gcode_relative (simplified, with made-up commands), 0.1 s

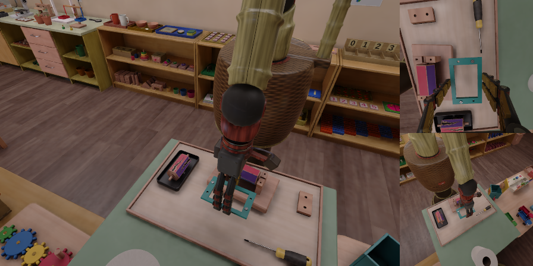R 512 77 806, 1 0 -100, 100 0 1, 81. Camera 853 170 1312, -67 -36 -65, -47 88 0

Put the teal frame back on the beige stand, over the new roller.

G91 G1 X-20.2 Y5.6 Z11.0 A-0.2 B0.1 C-0.6 S72.2
